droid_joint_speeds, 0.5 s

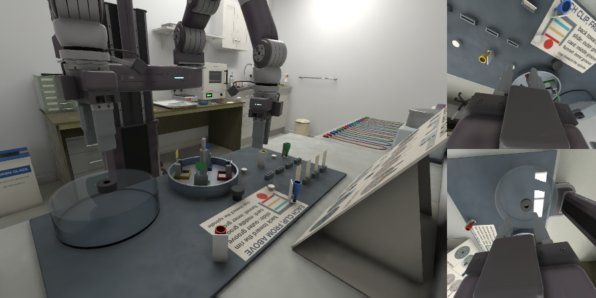R joints 14 16 40 101 -1 23 70, 384 -272 1002, 0 0 -100, -99 -11 0, 43. L joints -12 45 24 80 1 31 27, 492 97 949, -1 -1 -100, 28 -96 0, 36. Torso joints 825. Base. Camera 815 -388 1129, -65 68 -34, 71 70 3

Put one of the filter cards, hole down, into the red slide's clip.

[0.00, -0.01, 0.00, 0.01, 0.00, 0.00, 0.00, 0.54, 0.19, 0.68, -0.38, -0.82, 0.00, 0.53, -0.73, 0.62, 0.000, 0.000, 0.000, 0.000]
